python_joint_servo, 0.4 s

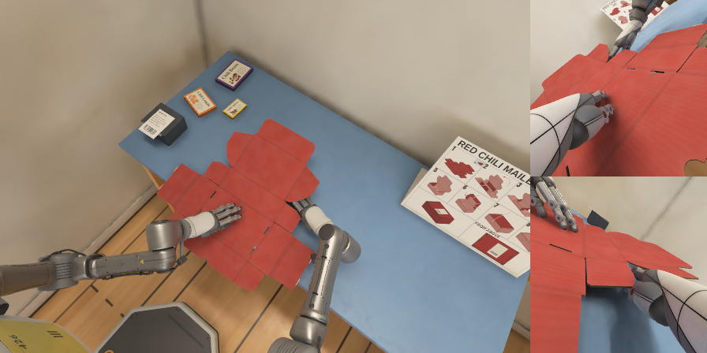R joints 44 27 -29 57 88 -56 -62, 757 -166 774, 12 27 -96, 40 87 30, 39, tips 30 104 101, 29 153 106, 5 165 110, -19 156 106. L joints 8 14 -42 113 -7 -69 31, 530 54 778, 13 -4 -99, -94 32 -14, 41, tips 31 -106 100, 28 -155 104, 4 -170 105, -19 -158 103. Torso joints 750. Base. Camera 367 -247 1828, 38 25 -89, 60 -80 3
right.servo_j([0.764, 0.470, -0.499, 0.999, 1.541, -0.972, -1.086])
right.gripper.move(0.039)
right.move_thumb(0.030, 0.104, 0.101)
right.move_index(0.029, 0.153, 0.106)
right.move_middle(0.005, 0.165, 0.110)
right.move_ring(-0.019, 0.156, 0.106)
left.servo_j([0.133, 0.242, -0.740, 1.970, -0.119, -1.201, 0.545])
left.gripper.move(0.041)
left.move_thumb(0.031, -0.106, 0.100)
left.move_index(0.028, -0.155, 0.104)
left.move_middle(0.004, -0.170, 0.105)
left.move_ring(-0.019, -0.158, 0.103)
torso.move(0.750)
base.move(0.000, 0.000, 0.000)

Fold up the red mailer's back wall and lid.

right.servo_j([0.769, 0.467, -0.494, 0.986, 1.548, -0.973, -1.099])
right.move_thumb(0.031, 0.105, 0.101)
right.move_index(0.029, 0.155, 0.104)
right.move_middle(0.005, 0.166, 0.110)
right.move_ring(-0.019, 0.156, 0.105)
left.servo_j([0.127, 0.240, -0.742, 1.926, -0.114, -1.170, 0.546])
left.gripper.move(0.040)
left.move_thumb(0.030, -0.104, 0.102)
left.move_index(0.030, -0.155, 0.105)
left.move_middle(0.004, -0.165, 0.110)
left.move_ring(-0.019, -0.155, 0.107)
